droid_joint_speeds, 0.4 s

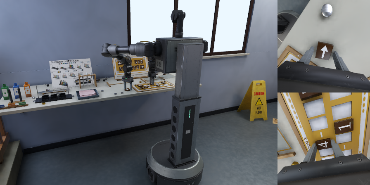R joints 86 -10 -113 87 -67 -2 98, 434 53 24, 0 0 -100, -100 1 0, 47. L joints 89 52 -121 122 -63 -17 -83, 384 342 19, 0 0 -100, 86 50 0, 63. Torso joints 789. Base. Camera -1374 947 646, 87 -36 -34, -38 -92 -1

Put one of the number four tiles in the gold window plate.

[0.00, 0.00, 0.00, 0.00, 0.00, 0.00, 0.00, 0.48, -0.01, 0.00, 0.00, 0.00, 0.00, 0.00, 0.02, 0.67, 0.000, 0.000, 0.000, 0.000]
